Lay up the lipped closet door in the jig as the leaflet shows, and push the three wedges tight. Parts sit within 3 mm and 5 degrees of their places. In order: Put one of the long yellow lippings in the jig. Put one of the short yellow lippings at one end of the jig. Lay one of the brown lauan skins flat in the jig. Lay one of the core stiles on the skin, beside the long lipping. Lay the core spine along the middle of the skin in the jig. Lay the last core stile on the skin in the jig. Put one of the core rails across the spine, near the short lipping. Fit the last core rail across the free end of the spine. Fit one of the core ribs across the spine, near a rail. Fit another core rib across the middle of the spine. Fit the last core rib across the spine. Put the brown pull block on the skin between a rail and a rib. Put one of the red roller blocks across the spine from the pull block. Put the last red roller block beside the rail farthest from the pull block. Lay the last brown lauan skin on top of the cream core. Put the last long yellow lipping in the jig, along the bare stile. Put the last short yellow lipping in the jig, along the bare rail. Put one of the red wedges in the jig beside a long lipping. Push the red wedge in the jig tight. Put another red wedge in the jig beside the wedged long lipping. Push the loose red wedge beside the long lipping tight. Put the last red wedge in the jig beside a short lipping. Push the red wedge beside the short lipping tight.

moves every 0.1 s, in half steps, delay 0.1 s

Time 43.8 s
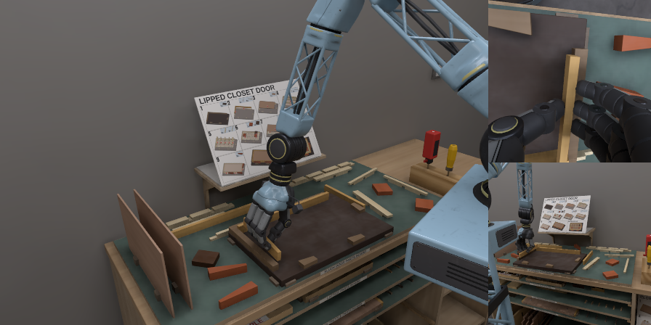C524 R509663495477597490418476448006t500483675i530515676m500512678r470511677e565487494

hold
hold
R498500499497500501500
hold
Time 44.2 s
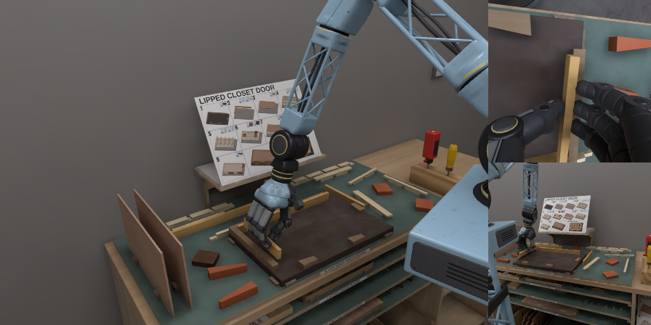C524 R509662496475596485419471450006t500483675i530515676m500512678r470511677e574490501

hold
R501498498
hold
R502502501502498501500
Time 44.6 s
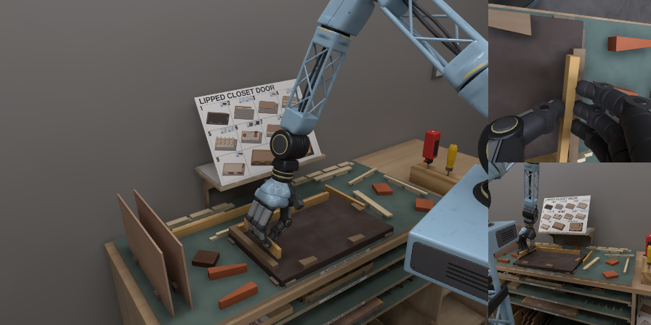C524 R510662496475596484419470450006t500483675i530515676m500512678r470511677e575491502

R502508501506492496500
R500516500507488492500
R496524499506490494500t500518492i500496498m500485493r500490496
R500526500t500514494i500497499m500489495r500492497
